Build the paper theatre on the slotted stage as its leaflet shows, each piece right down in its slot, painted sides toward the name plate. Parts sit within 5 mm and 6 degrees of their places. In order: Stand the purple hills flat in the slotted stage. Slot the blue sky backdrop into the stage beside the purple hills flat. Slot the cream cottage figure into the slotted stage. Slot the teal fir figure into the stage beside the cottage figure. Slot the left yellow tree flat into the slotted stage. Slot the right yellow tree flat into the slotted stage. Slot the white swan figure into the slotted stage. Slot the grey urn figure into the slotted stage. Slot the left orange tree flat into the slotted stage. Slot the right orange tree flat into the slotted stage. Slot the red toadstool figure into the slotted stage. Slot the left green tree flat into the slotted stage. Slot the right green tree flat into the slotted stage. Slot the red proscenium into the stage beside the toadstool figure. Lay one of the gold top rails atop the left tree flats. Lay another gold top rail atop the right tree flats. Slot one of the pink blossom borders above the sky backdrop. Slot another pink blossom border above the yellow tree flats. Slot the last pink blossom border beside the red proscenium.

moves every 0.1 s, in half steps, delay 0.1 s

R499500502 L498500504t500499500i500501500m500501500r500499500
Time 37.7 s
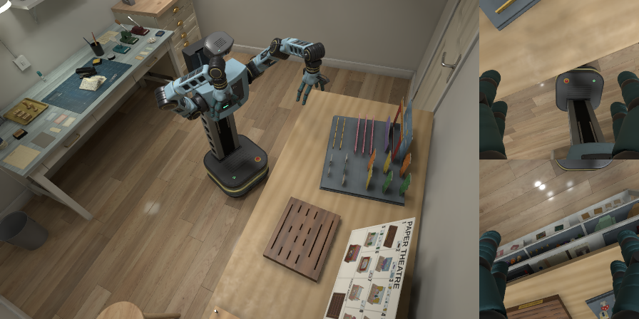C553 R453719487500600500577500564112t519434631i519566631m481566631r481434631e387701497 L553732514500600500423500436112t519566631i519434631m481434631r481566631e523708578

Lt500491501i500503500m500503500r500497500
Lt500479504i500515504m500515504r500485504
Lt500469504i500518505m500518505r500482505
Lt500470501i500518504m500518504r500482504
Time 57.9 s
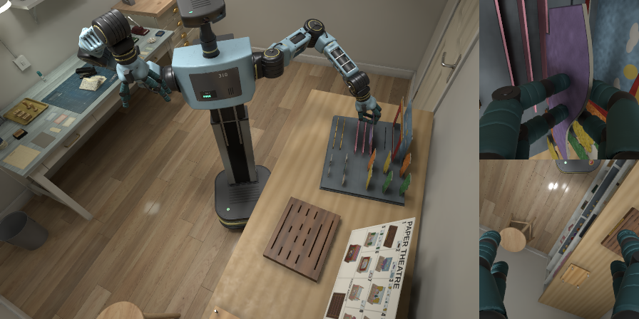C553 R407635417500600500600500506112t519434631i519566631m481566631r481434631e359617464 L615749478540590484585457470000t519516632i519503624m481503625r481517632e555675548

L396470404t500499498r500496498e527502472
L402478396498506504500t500496498i500503498r500493498e541510456
L406486391497506503500t500494498r500491497e550516440
L411492389t500492498e558514426
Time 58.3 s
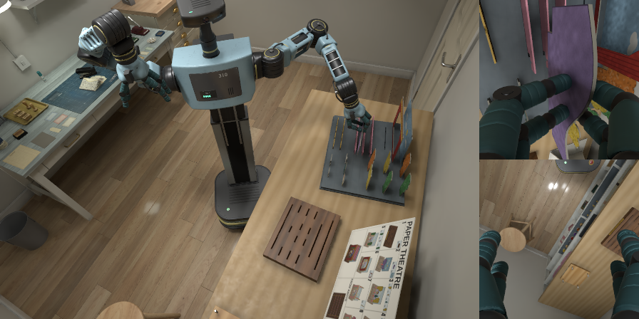C553 R407635417500600500600500506112t519434631i519566631m481566631r481434631e359617464 L599745462538591482585458468000t519518631i519504623m481504625r481518631e558674544

L412496387497506501500e561510413
L416500384497506501500e563508394
L418504383497506501500e558508383
L421508382497506503500
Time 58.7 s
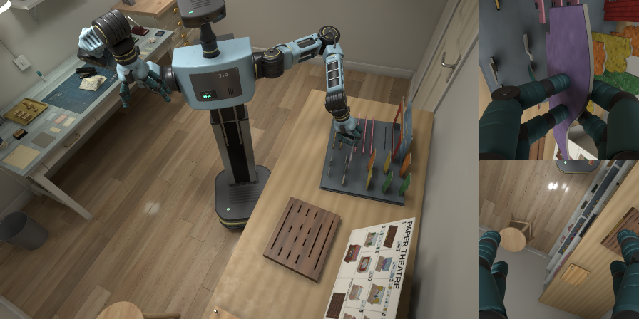C553 R407635417500600500600500506112t519434631i519566631m481566631r481434631e359617464 L585744443537591480584458466000t519516631i519503624m481503625r481517631e568676531

L423510382497506503500
L424512383497506503500
L425514381497506501500
L425516381497506501500
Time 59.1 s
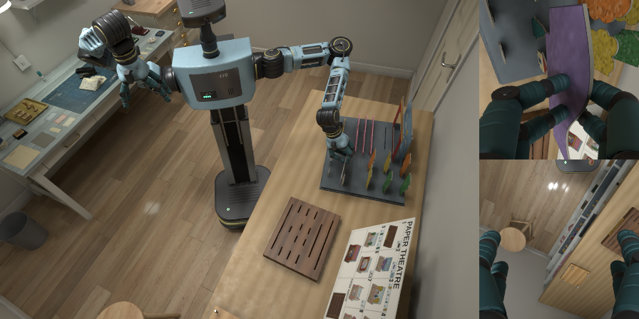C553 R407635417500600500600500506112t519434631i519566631m481566631r481434631e359618464 L573747423535591478584459464000t519516631i519503624m481503625r481517631e575676509

L426518379496506500500
L428518380496506500500
L428520380495506502500e467494359
L430522381e453500365
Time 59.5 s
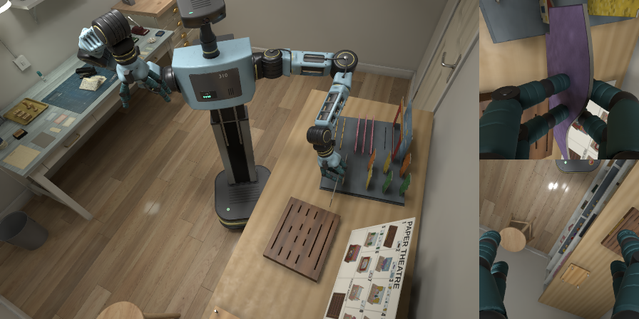C553 R407635417500600500600500506112t519434631i519566631m481566631r481434631e359618464 L561750403535591476583459462000t519516631i519503624m481503625r481517631e575675484

L430524379497506501500e444502372
L432526380497506501500e432512375
L432530380
L434532385496504500500
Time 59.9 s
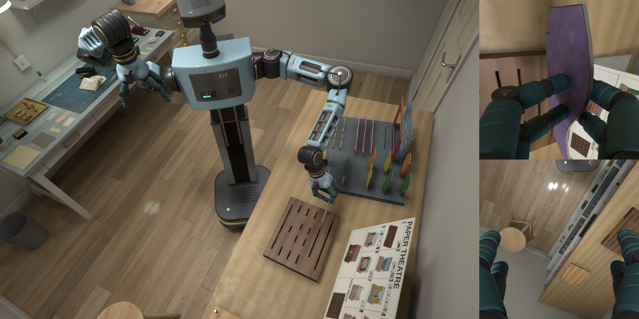C553 R407635417500600500600500506112t519434631i519566631m481566631r481434631e359617464 L550755383533591475582459460000t519516631i519503624m481503625r481517631e567676462

L437536390
L446536405496504500500
L456536422
L471534445
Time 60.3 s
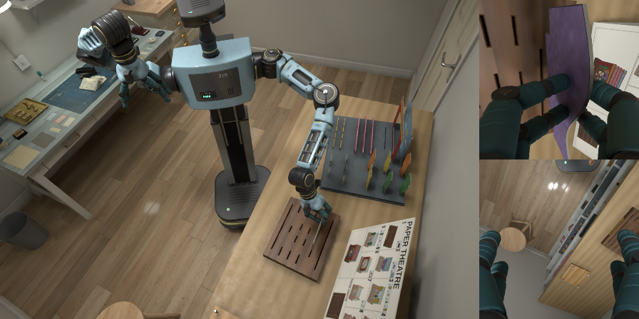C553 R407635417500600500600500506112t519434631i519566631m481566631r481434631e359617464 L540761365533591474582459459000t519516631i519503624m481503625r481517631e552680446

L483532467
L493522486
hold
L502504501
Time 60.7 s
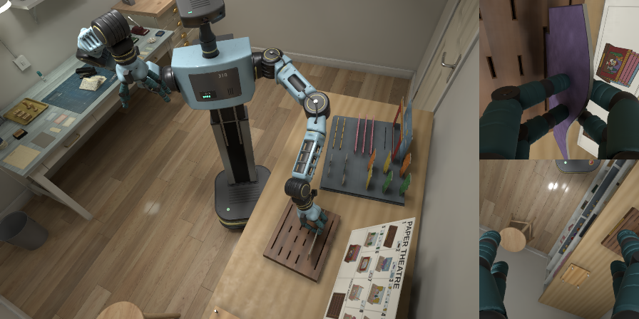C553 R407635417500600500600500506112t519434631i519566631m481566631r481434631e359617464 L537766359532591473581459459000t519516631i519503624m481503625r481517631e544685440

L501500503497500501500
L501500503
hold
hold
